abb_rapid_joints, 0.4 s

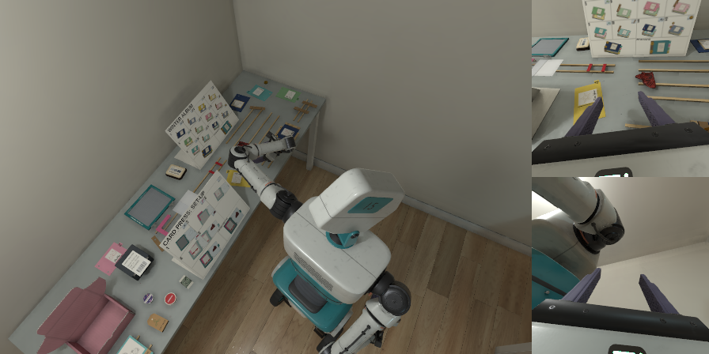R joints -57 -5 12 107 -8 108 -133, 117 -241 250, 41 18 89, 60 -79 -12, 90. L joints 53 84 -76 96 -133 100 135, 280 676 92, -33 67 -66, 89 45 1, 83. Torso joints 386. Base. Camera -340 -140 1487, 34 41 -85, 70 -71 -6
T_ROB_R: MoveAbsJ [-56.8,-4.9,12.4,106.9,-7.9,107.6,-133.0], vmax, fine, tool0;
T_ROB_R: g_MoveTo 89.7;
T_ROB_L: MoveAbsJ [52.6,84.0,-76.5,96.4,-132.5,100.3,135.0], vmax, fine, tool0;
T_ROB_L: g_MoveTo 82.9;
Set_torso [386.4];
Set_base [0.0,0.0,0.0];

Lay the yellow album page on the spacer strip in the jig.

T_ROB_L: MoveAbsJ [45.5,94.5,-80.4,105.8,-128.4,95.4,145.9], vmax, fine, tool0;
T_ROB_L: g_MoveTo 85.9;
